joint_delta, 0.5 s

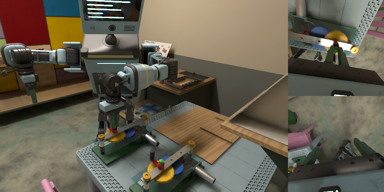R joints 143 81 -98 125 -81 98 -82, 393 -389 932, 1 0 -100, -81 -58 -1, 110. L joints 125 13 -94 78 93 -87 -78, 565 32 861, 0 0 -100, 61 -79 1, 15. Torso joints 335. Base. Camera 1263 96 1308, -91 9 -40, 9 100 2

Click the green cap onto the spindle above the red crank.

L496500499500497503501515 B500500500
